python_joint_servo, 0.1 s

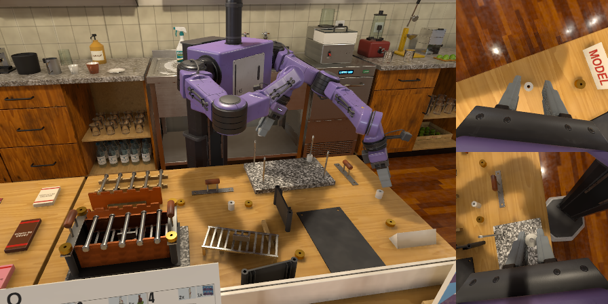R joints 83 29 94 127 47 146 173, 267 -97 170, -27 -34 -90, -77 64 -1, 21. L joints 74 1 101 49 -106 -93 -84, 685 25 78, 42 14 -90, 31 -95 -1, 42. Torso joints 748. Base. Camera 809 -922 636, -56 66 -49, 76 65 0
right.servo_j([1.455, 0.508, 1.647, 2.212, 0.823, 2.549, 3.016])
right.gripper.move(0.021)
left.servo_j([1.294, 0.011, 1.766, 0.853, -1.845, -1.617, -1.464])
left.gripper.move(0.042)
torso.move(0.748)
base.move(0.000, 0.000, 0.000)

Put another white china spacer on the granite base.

right.servo_j([1.418, 0.555, 1.642, 2.269, 0.795, 2.542, 3.028])
right.gripper.move(0.000)
left.servo_j([1.255, 0.020, 1.729, 0.849, -1.876, -1.539, -1.480])
